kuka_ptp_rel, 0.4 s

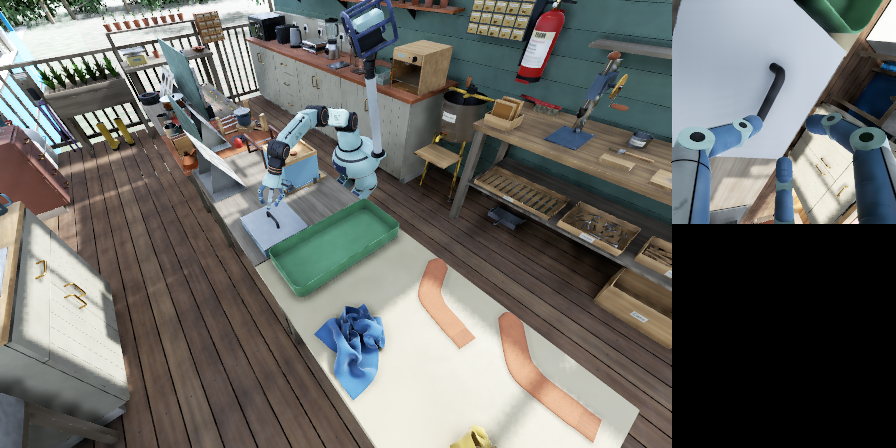R joints -29 47 39 -15 60 34, 677 323 166, 42 7 -90, 91 -5 42, 49, tips 0 -32 147, 28 16 147, -28 16 147. Torso joints 172. Base. Camera 1000 1306 984, -41 -58 -70, -79 61 -5

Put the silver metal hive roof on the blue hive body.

PTP_REL {A1 0.37, A2 1.34, A3 0.78, A4 0.17, A5 -2.09, A6 -0.34}
GRIP(48.6)
